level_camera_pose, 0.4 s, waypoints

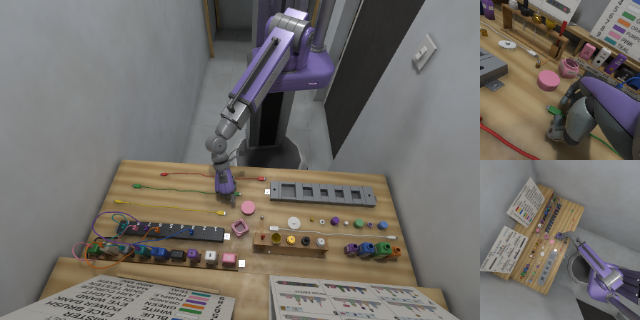R -37 881 414, 24 97 0, 0 0 -100, 9, tips 17 27 104, 18 66 105, 7 36 87, -8 31 78, -18 32 70. Base. Camera 891, -2 83 55, 100 2 0
R491720353524597500500500400009t500500500i500500500m500500500r500500500l500500500 B500500500

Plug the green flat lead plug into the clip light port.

R491724353524597500501500400009t500501501i500502501m499500500r500500499l500500501
